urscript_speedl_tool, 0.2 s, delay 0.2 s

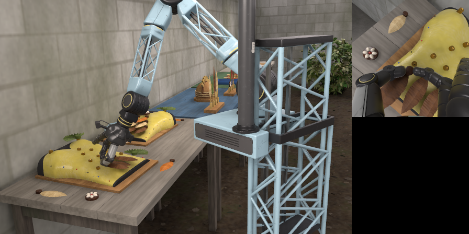R -322 505 1310, -55 83 0, -25 -17 95, 15, tips 0 -23 159, 30 122 159, 0 16 161, -30 122 159. Base. Camera 1399, -1 25 97, 100 4 0

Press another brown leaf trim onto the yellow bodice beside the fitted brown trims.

speedl(in_tool([0.029, 0.048, 0.051, 0.00, 0.00, 0.00]), a=5)
rq_move(254)
set_thumb([0.000, 0.000, 0.000])
set_index([0.000, 0.000, 0.000])
set_middle([0.000, 0.000, 0.000])
set_ring([0.000, 0.000, 0.000])
set_base([0.000, 0.000, 0.00])
